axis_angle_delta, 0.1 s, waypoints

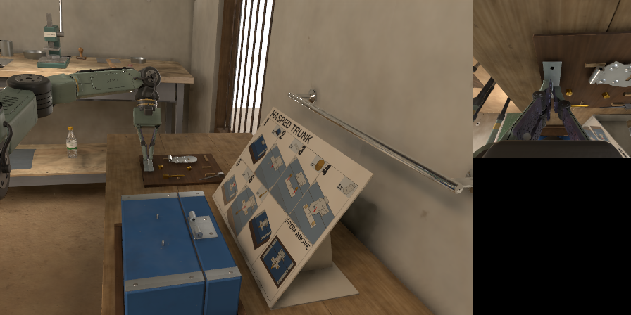R 558 447 843, -2 -47 -88, 100 -3 0, 3. Base. Camera 463 -650 1298, 31 87 -38, 95 -30 10

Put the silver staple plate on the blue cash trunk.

position: -0.2 -2.7 2.9; rotation: 0.90 -0.43 0.10 5.2; gripper: 0.0
base: 0.0 0.0 0.0
